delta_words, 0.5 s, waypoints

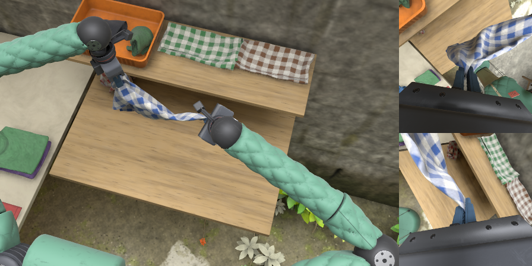R 32 1234 696, -23 75 63, 51 -45 73, 2. L -237 1146 773, 15 99 -5, 48 -11 -87, 8. Base. Camera 1705, 0 89 46, 100 -1 0

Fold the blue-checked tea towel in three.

R right 2 up 69 near 1 tipnear 9 ccw 8 tipright 12 open 3 L left 7 down 11 away 5 tipnear 1 tipright 2 close 1 B500500500
